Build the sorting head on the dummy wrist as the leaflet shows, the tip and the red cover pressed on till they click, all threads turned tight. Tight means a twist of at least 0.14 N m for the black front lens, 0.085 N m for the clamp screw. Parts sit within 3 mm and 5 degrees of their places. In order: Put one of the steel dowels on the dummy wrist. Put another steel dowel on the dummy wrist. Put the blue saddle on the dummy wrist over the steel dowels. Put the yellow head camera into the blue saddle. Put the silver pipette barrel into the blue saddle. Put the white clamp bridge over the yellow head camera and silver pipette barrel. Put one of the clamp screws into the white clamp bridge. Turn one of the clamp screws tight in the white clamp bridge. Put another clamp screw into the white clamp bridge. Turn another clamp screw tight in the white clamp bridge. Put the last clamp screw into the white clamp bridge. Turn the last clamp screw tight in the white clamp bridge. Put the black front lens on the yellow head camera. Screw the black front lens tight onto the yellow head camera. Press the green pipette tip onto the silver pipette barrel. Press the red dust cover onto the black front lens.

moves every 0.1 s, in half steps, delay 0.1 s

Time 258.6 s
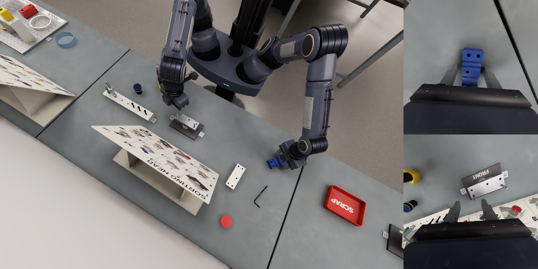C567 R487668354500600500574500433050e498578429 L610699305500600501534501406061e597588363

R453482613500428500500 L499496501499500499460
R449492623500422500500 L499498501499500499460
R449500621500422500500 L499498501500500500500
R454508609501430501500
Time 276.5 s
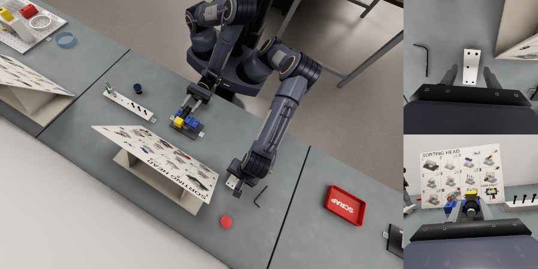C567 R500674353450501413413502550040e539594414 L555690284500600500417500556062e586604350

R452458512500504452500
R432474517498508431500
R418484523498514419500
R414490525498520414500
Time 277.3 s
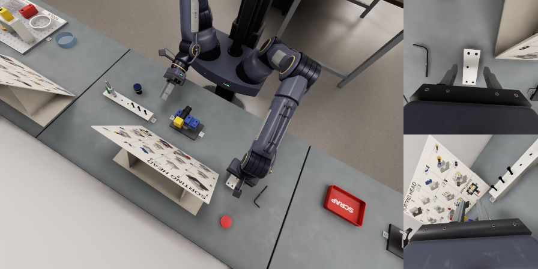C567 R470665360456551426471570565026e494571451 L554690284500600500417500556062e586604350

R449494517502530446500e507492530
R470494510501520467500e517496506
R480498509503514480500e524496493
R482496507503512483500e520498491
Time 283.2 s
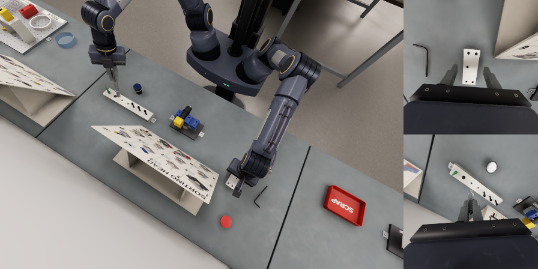C567 R432656372486596476593521529008e479575454 L554690284500600500417500556062e586604351

R593496471481430548500
R593498471482432552500
R586498475485440552500
R576500480488448550500e534488508
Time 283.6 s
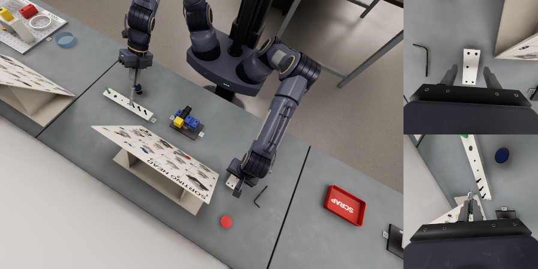C567 R452655366471583452554556563008e485571463 L554690284500600500417500556062e586604350

R569502481490456547500e542488494
R561502484495464542500e545490483
R555502487496468541500
R552502487496470541500
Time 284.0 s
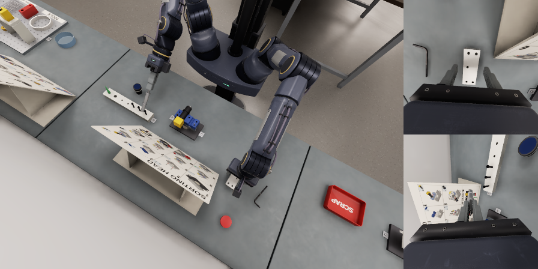C567 R466656362463568437511571570008e494569462 L554690284500600500417500556062e586604350

R559504485496470550500
R569504481496468561500
R582504477495466571500
R592508475496466578500
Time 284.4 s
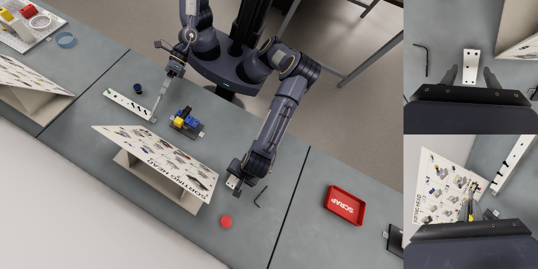C567 R477657359457553427474570567008e500568456 L554690284500600500417500556062e586604350

R597514475498470582500
R599522477501476588500
R592532478502482583500e661576400
R585544482502488578500e662600413
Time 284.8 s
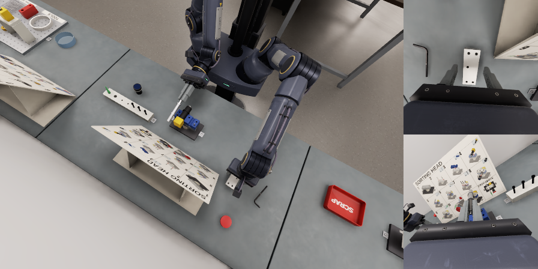C567 R500661353451520415422533553008e531579430 L555690284500600500417500556062e586604350

R565552488499494561500e638606434
R538554495500498537500e597590455
R514544500500500517500e554562471
R501526501
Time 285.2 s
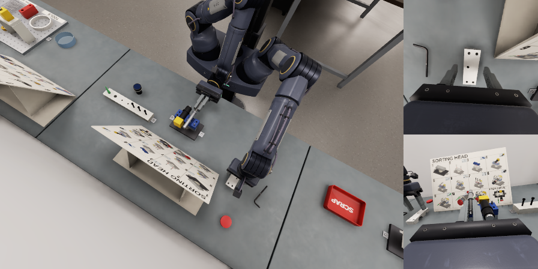C567 R512672350450501413413501550008e553597420 L555690284500600500417500556062e586604350

R500514503
R500506503
R500504503
hold
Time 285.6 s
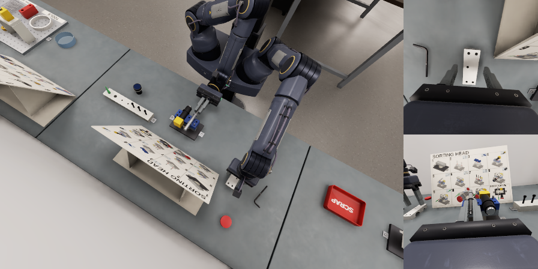C567 R512675350450500413413500550008e554600419 L554690284500600500417500556062e586604351

hold
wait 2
R497498503
hold
R497498503
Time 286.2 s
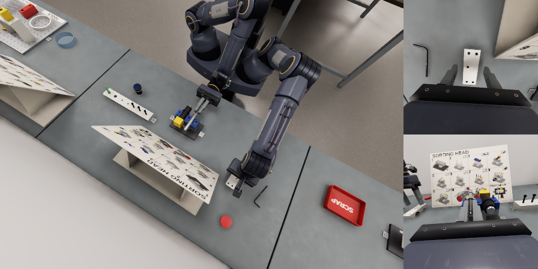C567 R512675350450501413413500550008e554600419 L555690284500600500417500556062e586604351

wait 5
R500500503
R500502503
R500506503499502501500
R500508503
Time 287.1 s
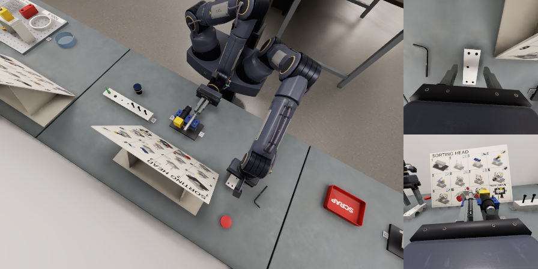C567 R512676350450500413413500550008e555601418 L555690284500600500417500556062e586604351

R500510503
R499510501
R499510501
R500510503
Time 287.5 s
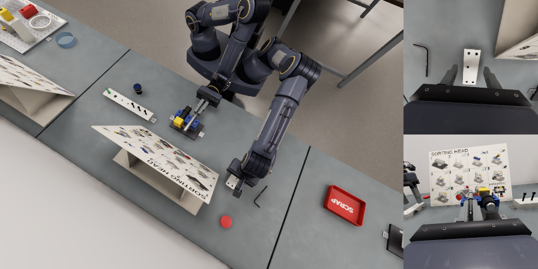C567 R512678350449500414414500551008e556603416 L555690284500600500417500556062e586604351

hold
R500502503
hold
hold
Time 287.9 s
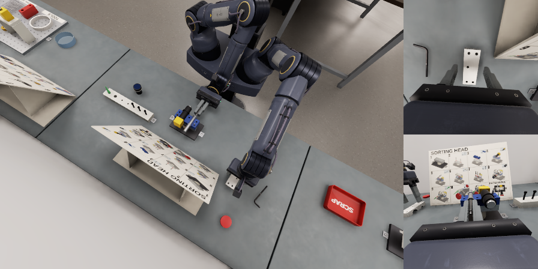C567 R512679350449499414414500551008e556604416 L555690284500600500417500556062e586604351

R499502504501498499510
hold
hold
hold
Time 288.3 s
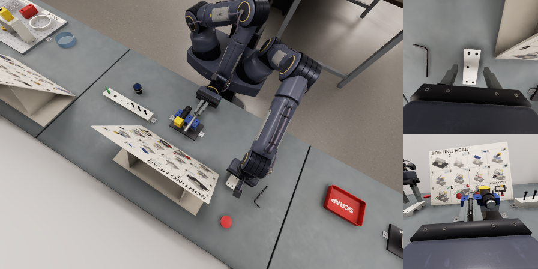C567 R512679350450499413413500550008e556604416 L555690284500600500417500556062e586604350

hold
R499498501
R499490501 L500502503
R500474503 L500516503
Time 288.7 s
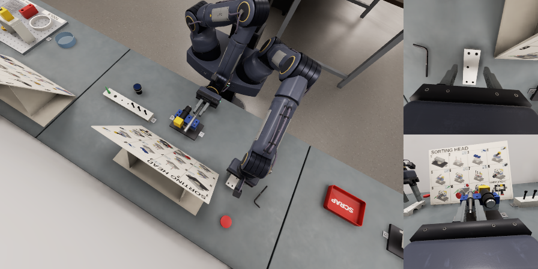C567 R512680350450500413413500550018e555603416 L555690284500600500417500556062e586605350

R497456503501500496506 L499526504
R486438503506502489500 L499530504
R465436502513502473500 L499522501500500500460
R439450502522504452500 L500512503500500500460
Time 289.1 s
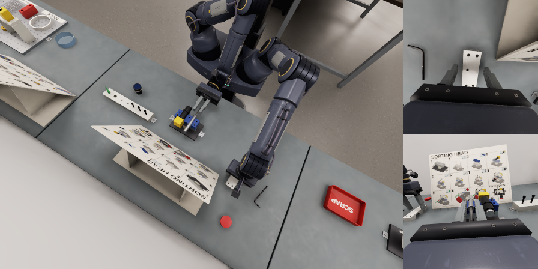C567 R511671350450504414414502551023e550594421 L555695284500600500417500556062e586606349

R418470503531510438500 L497502503497500500460
R411486508536516432500e358426587
R421496509533516435500e404454574 L500496503500500500460
R445502507527514450500e464480543 L501496501500500500460
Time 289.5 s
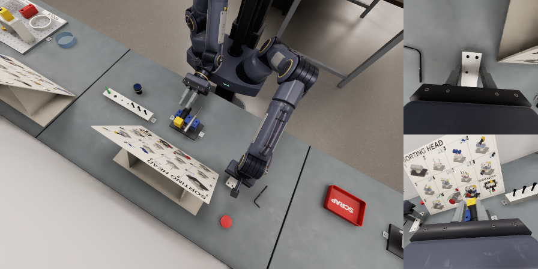C567 R493664351454547425427528562024e517571442 L554697284500600500417500556040e586607349

R462504505521514464500e482494519 L501496501500500500500
R469502503518512470500e459498507
R465504504518512470500e421500506
R458508509521516467500e400506502
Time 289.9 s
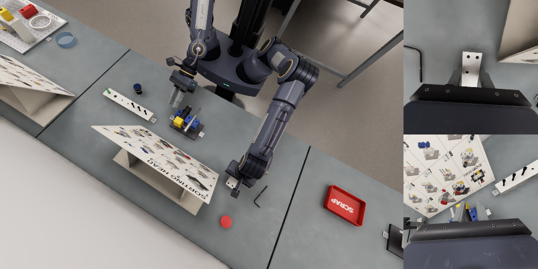C567 R484665351463569438442535573024e507570445 L555697284500600500417500556040e586607349

R451514510527522464500e397516494
R452514512529524464500
R445520513535528459500
R432530515544536453500
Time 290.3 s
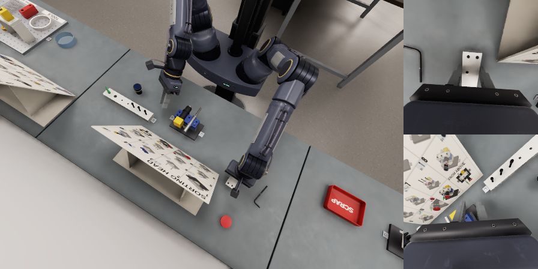C567 R473668352475588459464531588024e488575442 L554697284500600500417500556040e586607349

R427540515548538454500
R431546513545536463500
R442542510532526476500
R459532507518514487500
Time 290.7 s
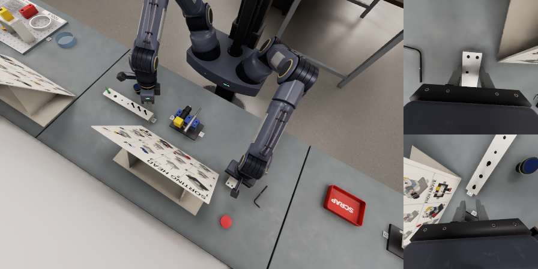C567 R460675354495600492493508599024e478584430 L554697284500600500417500556040e586607349

R477518506507506496500
R492506503
hold
hold
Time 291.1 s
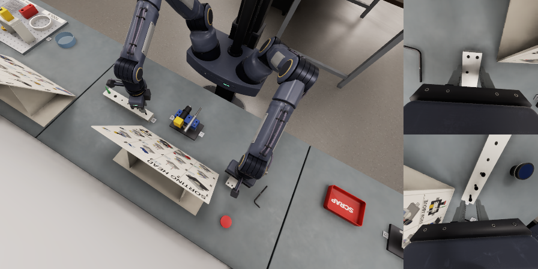C567 R454680355501600500500500600024e474590424 L554697284500600500417500556040e586606349

hold
hold
L500480503
L499460510500496500500
L492438534500484500500
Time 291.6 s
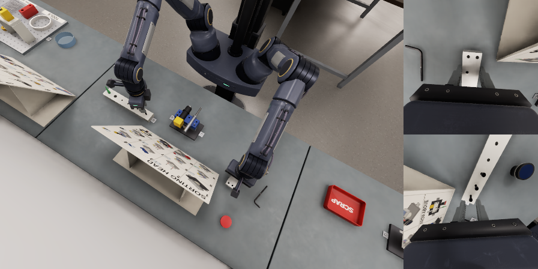C567 R454680355500600500500500600024e474590424 L554694284500600500417500555040e586606349

L483428562500470500500
L470432594500454500500
L457446612500442500500
L446456618501432499500
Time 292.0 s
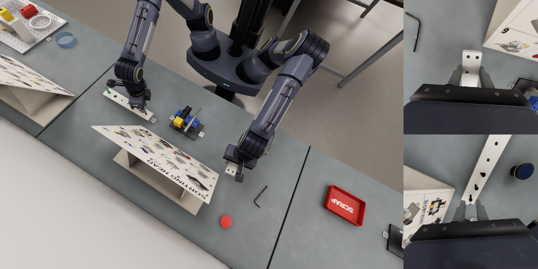C567 R454680355500600500500500600024e474590424 L549681299500600499405500532040e587593359

L436460616503428500500
L424462614501424501500
L419462608500420500500
L409464601501416499500
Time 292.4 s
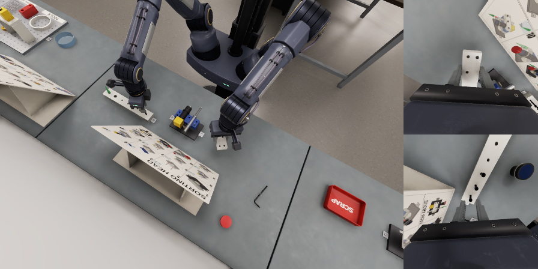C567 R454680355500600500500500600024e474590424 L532672326500600499405500470040e580580378

L403466590503416500500
L397472573500420500500
L403480559500426500500
L424498537499444501500
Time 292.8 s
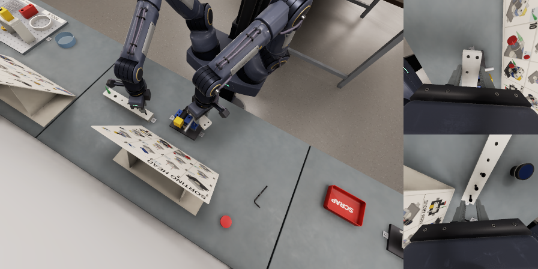C567 R454680355500600500500500600024e474590424 L513667340501600500432501427040e571579386

L449512520499464501500
L477518509
L494514503501496501500
L503508500
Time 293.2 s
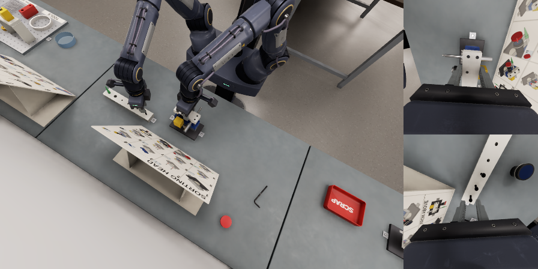C567 R454680355500600500500500600024e474590424 L504670344500600500450500413040e561582389

L503504500
hold
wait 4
L504498501
hold
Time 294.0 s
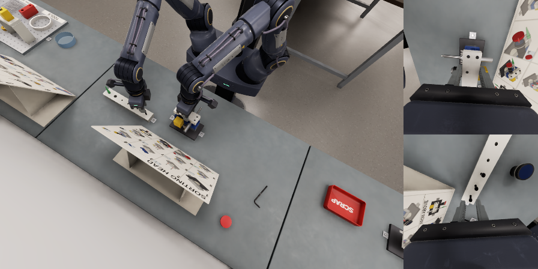C567 R454680355500600500500500600024e474590424 L504670344500600500450500413040e561582388

hold
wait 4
L501500501
L503504500499498499500
L503506500
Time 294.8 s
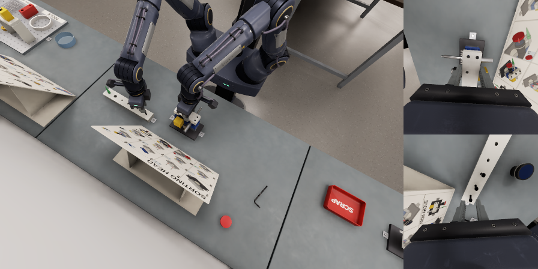C567 R454680355500600500500500600024e474590424 L504671343501600500450500413040e561582388

L501508501499500499500
L501508501
L501508501
L501508501
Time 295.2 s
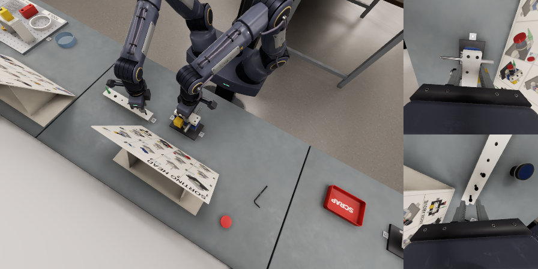C567 R454680355500600500500500600024e474590424 L504673343501600499450500413040e560583388

L501508501
L501506501
L501506501
L501508501
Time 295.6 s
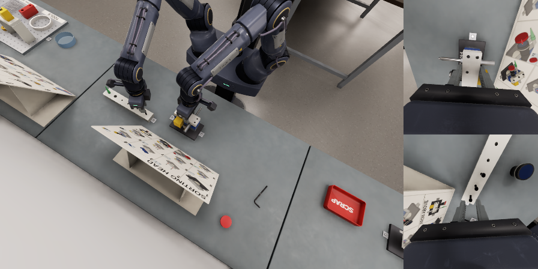C567 R454680355500600500500500600024e474590424 L504675343501600500450500413040e559583388

L501508501
L501506501
hold
L504502501
hold
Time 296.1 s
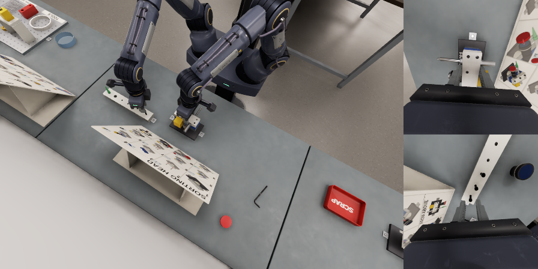C567 R454680355500600500500500600024e474590424 L504676343501600500450500413040e559584388

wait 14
L501498501
hold
hold
hold
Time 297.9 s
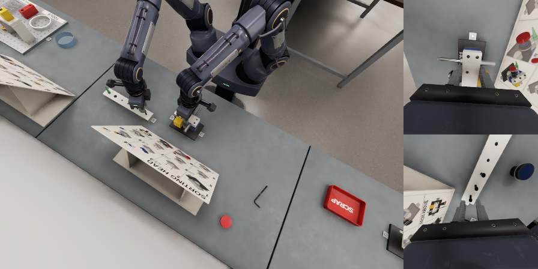C567 R454680355500600500500500600024e474590424 L504676343501600500450500413040e559584388

L501498501500500500514
hold
hold
hold
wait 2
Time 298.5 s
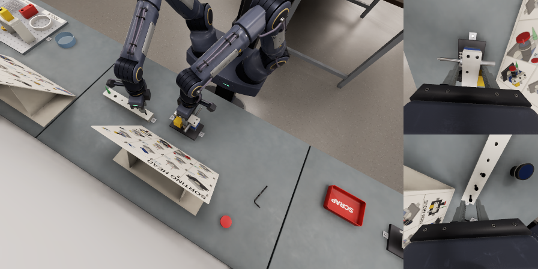C567 R454680355500600500500500600024e474590424 L504676343501600500450500413054e559584388

R501502501 L504494501
R501512501 L504480501
R501522501 L511462500500500500494
R501526501 L528450497
R501520501500500500476 L555450493
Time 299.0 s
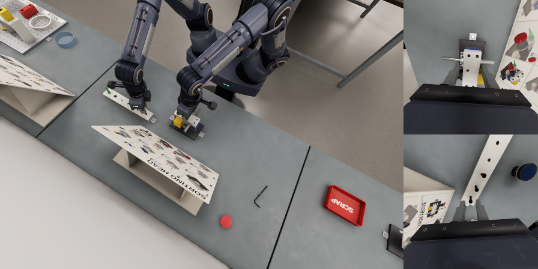C567 R453684355500600500500500600024e474592423 L505671343501600500450500413054e563581389

L590458485
L620468481
L634474478
L637476478500500500500
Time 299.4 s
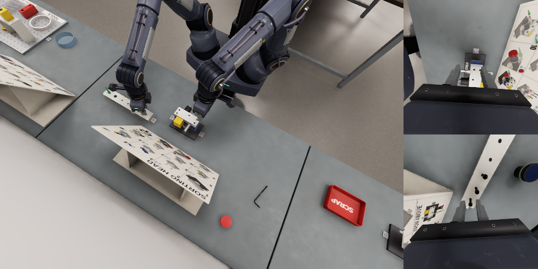C567 R453686355501600500500500600024e473592423 L522664341501600500450500413048e575575390

L637474478
L637474478500500500500
L634472478
L630470479
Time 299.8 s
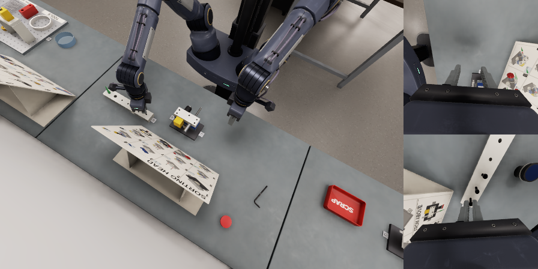C567 R454686355501600500500500600008e473592423 L555658335500600499450499413048e601570395

L620470481
L599474485
L571480488500500500500
L544486493
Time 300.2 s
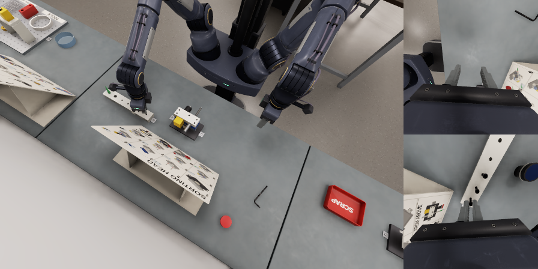C567 R454686355501600500500500600008e473592423 L576653332500600500450500413048e612570398

L518494498
L506498503
L500498503
hold
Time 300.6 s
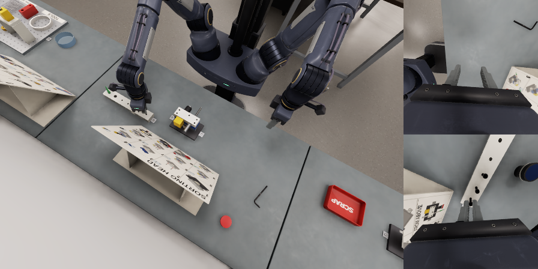C567 R454686355501600500500500600008e473592423 L582651331500600500450500413048e614570399

hold
hold
R501500501 L497498503
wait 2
R501500501
